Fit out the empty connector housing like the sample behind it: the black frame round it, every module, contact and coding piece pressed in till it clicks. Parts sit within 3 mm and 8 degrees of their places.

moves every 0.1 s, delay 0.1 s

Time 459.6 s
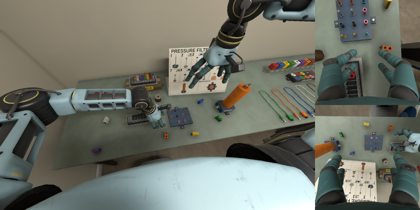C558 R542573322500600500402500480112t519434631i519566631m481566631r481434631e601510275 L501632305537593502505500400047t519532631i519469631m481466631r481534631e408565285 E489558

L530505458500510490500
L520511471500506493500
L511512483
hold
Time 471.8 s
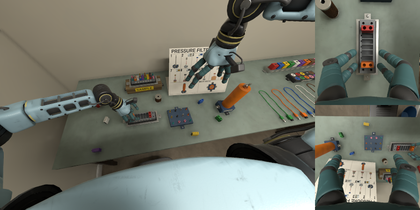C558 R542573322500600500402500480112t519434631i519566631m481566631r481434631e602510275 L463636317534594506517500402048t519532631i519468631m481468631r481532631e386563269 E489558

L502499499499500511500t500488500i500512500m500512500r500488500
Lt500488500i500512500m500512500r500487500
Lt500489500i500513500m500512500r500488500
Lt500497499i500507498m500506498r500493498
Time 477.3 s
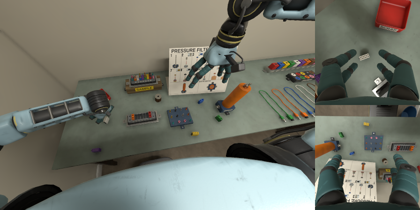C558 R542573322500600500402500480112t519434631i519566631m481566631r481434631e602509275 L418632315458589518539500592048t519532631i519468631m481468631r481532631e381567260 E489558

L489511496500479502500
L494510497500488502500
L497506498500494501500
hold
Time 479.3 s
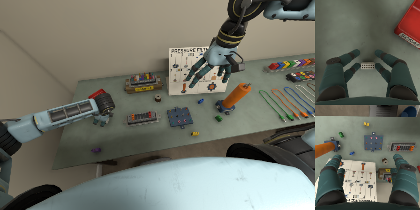C558 R542573322500600500402500480112t519434631i519566631m481566631r481434631e602510275 L414644314453588508517500599030t519523631i519477631m481474631r481525631e384573262 E489558

Lt500486495i500521492m500523492r500477492
Lt500484494i500524490m500527489r500473489
Lt500505502i500493502m500502500r500498500
L500497499m500502500r500498500
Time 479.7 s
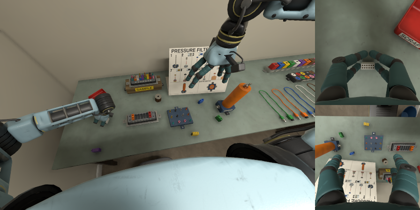C558 R542573322500600500402500480112t519434631i519566631m481566631r481434631e602510275 L414644314453588508517500599000t519511627i519495625m481476631r481524631e384573262 E489558

L500485499m500503500r500497500
L502472499500503500500e495486500
L508462501500514500500m500505499r500495499
L516459502500526500500m500506499
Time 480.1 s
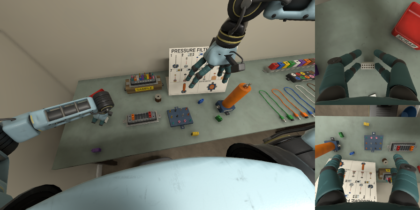C558 R542573322500600500402500480112t519434631i519566631m481566631r481434631e602510275 L414639314453588509519500598027t519521631i519479630m481475632r481525632e384571262 E489558

L522465503500537500500r500494499
L526474503500543500500m500507499
L528483503500545500500r500493499
L529489504500546500500m500507499
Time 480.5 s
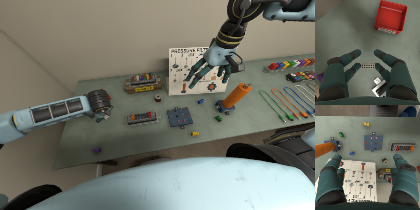C558 R542573322500600500402500480112t519434631i519566631m481566631r481434631e602510275 L422628316462588529560500580027t519522631i519478631m481476632r481525632e380565260 E489558

L529493503500547500500m500507499r500492499
L529495503500547500500m500508498r500492498
L530497502501547500500r500491498
L531498502501547499500m500509498e493490490
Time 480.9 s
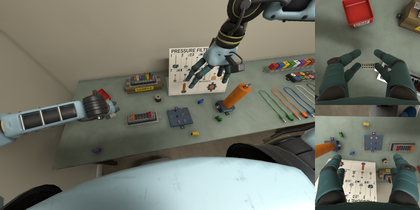C558 R542573322500600500402500480112t519434631i519566631m481566631r481434631e602510275 L432627318481588544592501539027t519522631i519478631m481476632r481524632e378563256 E489558

L531499502500547499500r500490497
L530499502500547499500m500510498
L530499501500547499500m500510497
L530500500500547499500m500511497r500490497
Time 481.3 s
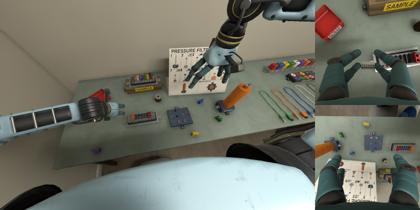C558 R542573322500600500402500480112t519434631i519566631m481566631r481434631e602510275 L443627319505588547599501488027t519522631i519478631m481475632r481524632e376560254 E489558

L530499500500546499500r500489497
L530499500500546499500
L530499499500547499500m500512496r500488496
L530499499501547499500
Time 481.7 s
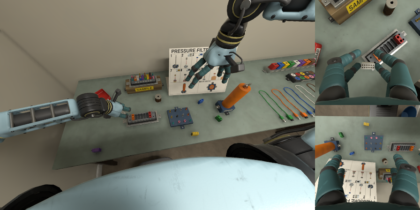C558 R542573322500600500402500480112t519434631i519566631m481566631r481434631e602510275 L452627319525588540584500445027t519522631i519478631m481476632r481524632e376559255 E489558

L529499499501547499500e511494520
L528499499501546499500m500513496r500487496e513494523
L525500499500542499500
L522502498500536499500
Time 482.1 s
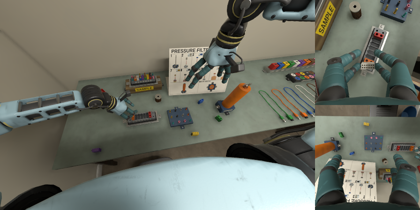C558 R542573322500600500402500480112t519434631i519566631m481566631r481434631e602509275 L461626318542588522546500411027t519522631i519478631m481476631r481524631e379557260 E489558

L516508498500526499500m500514496r500486496
L509512498500516500500
L504511498500508500500
Lm500515496r500485496
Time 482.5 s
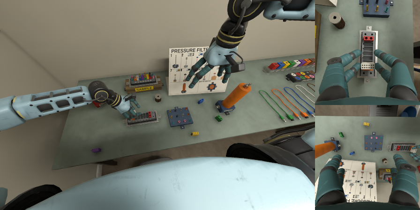C558 R542573322500600500402500480112t519434631i519566631m481566631r481434631e602510274 L466629318547588509519500402027t519522631i519478631m481476631r481524631e383558266 E489558

Lm500515495
Lm500516495r500485495
Lr500484495
hold
L501503498503500504500m500516495
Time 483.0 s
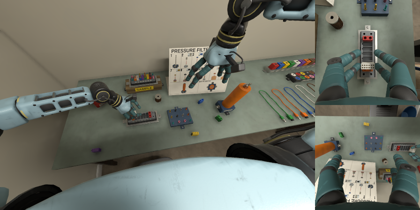C558 R542573322500600500402500480112t519434631i519566631m481566631r481434631e602510275 L467630318547588508517500402027t519522631i519478631m481476631r481524631e384559267 E489558

L504509497506500512500m500517495
L507513495510500518500r500483495
L509514495511500521500
L508511496510499517500
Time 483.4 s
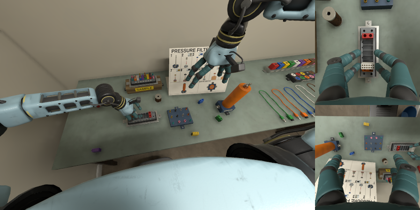C558 R542573322500600500402500480112t519434631i519566631m481566631r481434631e602510275 L468633317536592514517508402027t519522631i519478631m481476631r481524631e386558270 E489558

L505508497507499511500m500518494r500482494
L502505498
Lm500519494
L500501498r500481494
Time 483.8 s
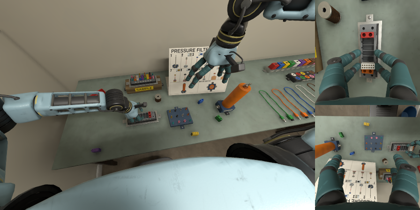C558 R542573322500600500402500480112t519434631i519566631m481566631r481434631e601509275 L469636316524595521516517403027t519522631i519478631m481476631r481524631e391557275 E489558

L501501497
L501500497499501496500
L497500497499501490500m500520494r500480494
L493500499497501484500
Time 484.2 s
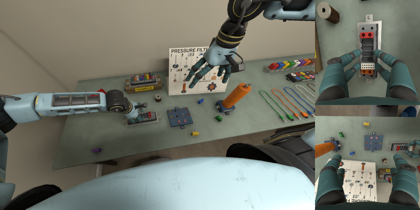C558 R542573322500600500402500480112t519434631i519566631m481566631r481434631e601510274 L469636316527594520516517403027t519522631i519478631m481476631r481523631e390558273 E489558

L490500501493500482500m500521493
L491501503490500483500
L493501504490500487500
L497501504492500492500m500523492
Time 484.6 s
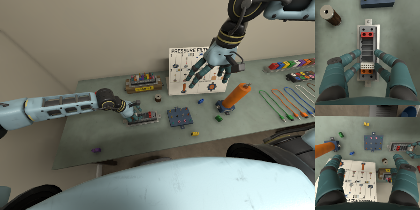C558 R542573322500600500402500480112t519434631i519566631m481566631r481434631e602510275 L467637317544589512517505402027t519522631i519478631m481475632r481523631e385560268 E489558

hold
Lm500523492r500480493
L499500499499500499500
L499500499m500524492
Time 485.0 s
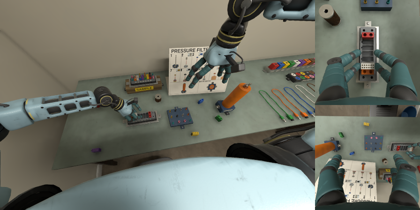C558 R542573322500600500402500480112t519434631i519566631m481566631r481434631e602510275 L467637318547588509517500402027t519522631i519478631m481476632r481523632e385561268 E489558

Lm500524491
hold
Lr500479492
Lm500525491
L500502499
L500504499m500525490r500478492
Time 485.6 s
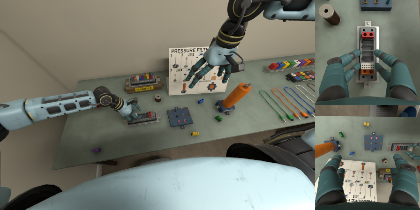C558 R542573322500600500402500480112t519434631i519566631m481566631r481434631e602510275 L467637318547588508518500402027t519522631i519478631m481476631r481523632e385561268 E489558

L501506499
L501506499m500526490
L501506499r500477491
L500505499
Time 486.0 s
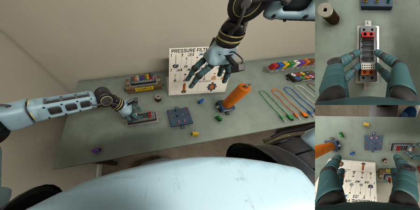C558 R542573322500600500402500480112t519434631i519566631m481566631r481434631e602510275 L467638318547588508518500402027t519522631i519478631m481477631r481524632e385561268 E489558

L500502499
L500500498m500526490
Lr500476491
hold
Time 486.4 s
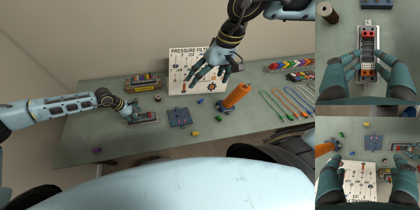C558 R542573322500600500402500480112t519434631i519566631m481566631r481434631e602510275 L467639318547588508518500402027t519522631i519478631m481477631r481524631e386562268 E489558

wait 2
Lt500510500i500490501m500517493r500485494
Lm500515493r500487494
Li500491500m500514494r500488494
Lm500512495r500490495
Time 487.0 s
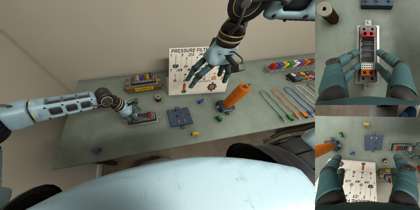C558 R542573322500600500402500480112t519434631i519566631m481566631r481434631e602510275 L467639318547588508518500402040t519529631i519472631m481476631r481524631e386562268 E489558

Lm500511496r500491496
Lm500509496r500492497
Lm500508497r500494498
Lm500507498r500495498
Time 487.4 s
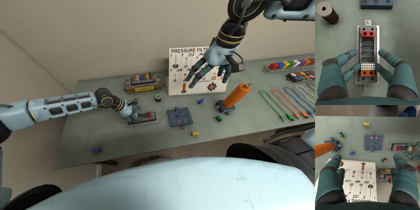C558 R542573322500600500402500480112t519434631i519566631m481566631r481434631e602510274 L467639317547588508518500402048t519532631i519468631m481476629r481525629e386562268 E489558

Lm500505499r500497499
Lm500504499r500498499
Lm500503500r500499500
Lm500501500r500500501
Lm500500501r500502501
Lm500499501r500503501
Lm500498501r500505501
Lm500498501r500505501
Lm500496500
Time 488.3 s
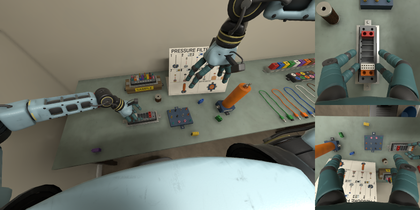C558 R542573322500600500402500480112t519434631i519566631m481566631r481434631e602510275 L467639317547588508518500402048t519532631i519468631m481473631r481529631e386562268 E489558

Lm500496500
Lm500496500
Lr500501500
L500495499
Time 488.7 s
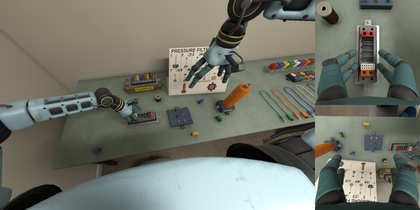C558 R542573322500600500402500480112t519434631i519566631m481566631r481434631e602510275 L467639317547588508518500402048t519532631i519468631m481469631r481531631e386562268 E489558

L500491499500500501500e500492502
L501488499499500507500
L502489499498500515500
L503493499497500520500
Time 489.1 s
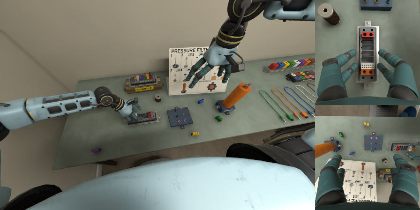C558 R542573322500600500402500480112t519434631i519566631m481566631r481434631e602510275 L467637317546589508518500402048t519532631i519468631m481468631r481532631e386560269 E489558

L503497500497500520500t500495500i500505500m500504500r500495500
L502499500498499514500t500488500i500512500m500512500r500488500
L501500499499500508500t500488500i500512500r500488500
Lt500487500i500512500m500512500r500488500
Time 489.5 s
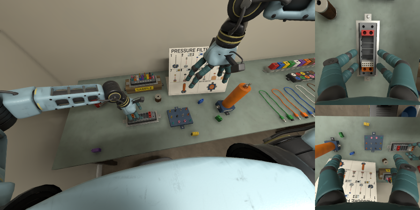C558 R542573322500600500402500480112t519434631i519566631m481566631r481434631e601509274 L467635317526596505518500402034t519524631i519474631m481474631r481525631e393555277 E489558

L499500498500500501500t500494500i500511500m500511500r500489500
Lt500494500i500505500m500505500r500495500
Li500505500m500505500r500495500
L500499499t500492498i500509497m500509497r500491497
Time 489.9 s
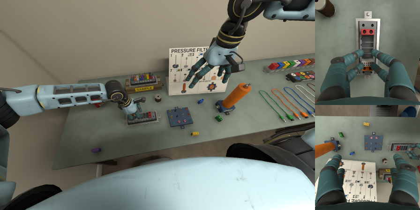C558 R542573322500600500402500480112t519434631i519566631m481566631r481434631e602510275 L467635317524597505518500402015t519515631i519485631m481485631r481515631e393555277 E489558

Lt500499500i500503500m500502500r500498500
L500501499
L500503499i500498501
L500504499t500501500
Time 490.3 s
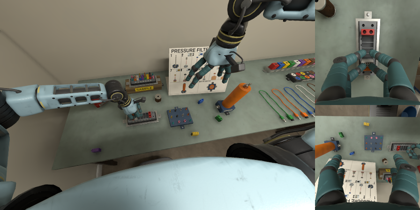C558 R542573322500600500402500480112t519434631i519566631m481566631r481434631e602510274 L467635317524597505518500402007t519512631i519489630m481489630r481511630e393555277 E489558

L500504499
L500504499
L499506499
L499507500m500499501
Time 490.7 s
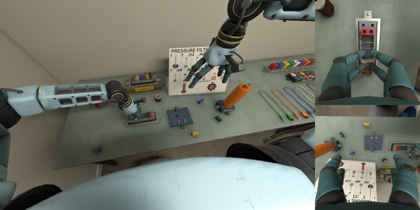C558 R542573322500600500402500480112t519434631i519566631m481566631r481434631e602510275 L467636318524597505518500402009t519513631i519488631m481488630r481512631e393555278 E489558

L499508500
L500509500r500501501
L500511499
L500512499
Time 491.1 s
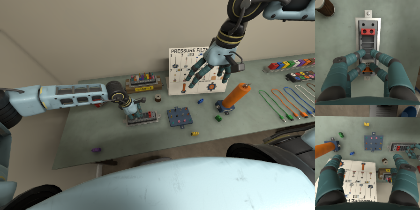C558 R542573323500600500402500480112t519434631i519566631m481566631r481434631e601510275 L467637318524597505518500402009t519513631i519488631m481489630r481512631e394556278 E489558

L499511499m500498502
hold
Lm500497502
hold
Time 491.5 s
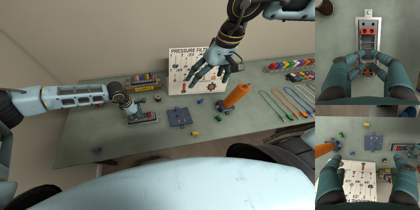C558 R542573323500600500402500480112t519434631i519566631m481566631r481434631e601510276 L467638319523597505518501402009t519513631i519488631m481488631r481512630e394556279 E489558

Lr500501502
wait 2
L500507499m500496502
L500503498r500502502
L500499499
R500499500500499500500t500506500i500494500m500494500r500506500 L499494499m500496502
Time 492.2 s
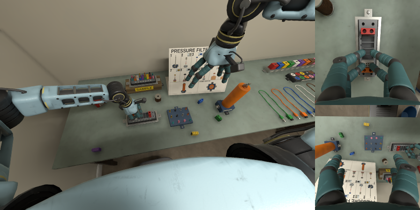C558 R542573323500600500402500480112t519434631i519566631m481566631r481434631e601510276 L467638318523597505518500402009t519513631i519488631m481488631r481512631e394556279 E489558

R503499501499492500500t500512500i500488500m500488500r500512500 L498483498m500496502
R507499503498483499500t500512500 L494470497m500498501
R512498506496472499500t500511500i500489500m500489500r500511500 L480459496m500502499r500500499
R516498509495463498500t500511500i500489500m500489500r500511500 L463455495r500499499
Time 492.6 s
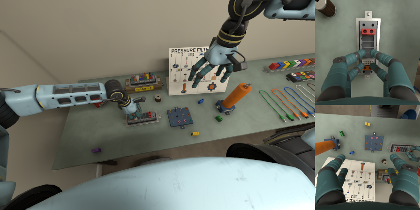C558 R544573323500600499405500470093t519446631i519555632m481555632r481445632e602511275 L466632317524597505518500402009t519513631i519488631m481485633r481514632e391552275 E489558

R517499512495457497500t500511500i500489500m500489500r500511500 L446463494e465481461
R517499514495454496500t500511500i500489500m500489500r500511500 L434474493
R517499515496453495500t500511500i500490500m500490500r500510500 L427486492
R516499515496453494500t500510500i500489500m500489500r500511500e495504512 L425494491
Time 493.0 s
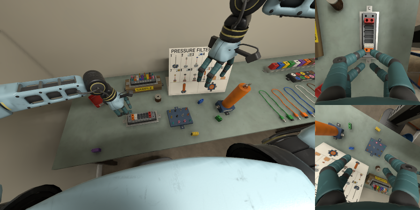C558 R548573327504600494424499435071t519458631i519544632m481544632r481456632e602513278 L453621316525597505518501402009t519513631i519488631m481487632r481513631e382548265 E489558

R516499515497453493500t500505500i500491500m500491500r500509500e495504511 L430498491
R515498515498453493500t500504499i500496499m500496499r500504499 L439500492
R515498516499453493500t500504499i500496499m500496499r500504499 L452500494
R514499516499453493500t500512498i500485497m500485497r500515497 L465500495
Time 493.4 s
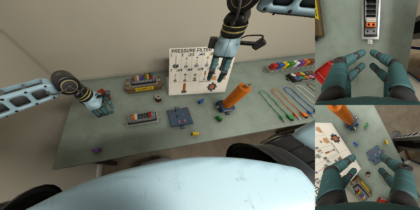C558 R554572332514599495467500406051t519467631i519534631m481534631r481466631e601514281 L431620314525597505518501402009t519513631i519488631m481487631r481513631e374549250 E489558

R513499516500453493500t500504499i500493499m500493499r500507499 L479500497
R512499515501454493500t500497501i500501501m500501501r500499501
R512500515502454493500
R511501514503453493500e511512497
